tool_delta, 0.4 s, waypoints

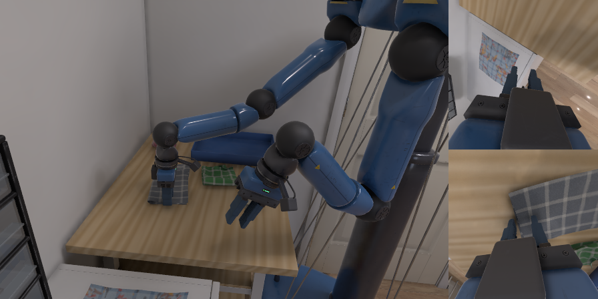R -144 565 780, 0 100 5, -6 -5 100, 34. L 57 432 530, -43 90 0, 89 43 17, 26. Base. Camera 583, 3 44 90, 100 -6 0

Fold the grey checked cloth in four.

R501500503500500500500 L500500500 B500500500
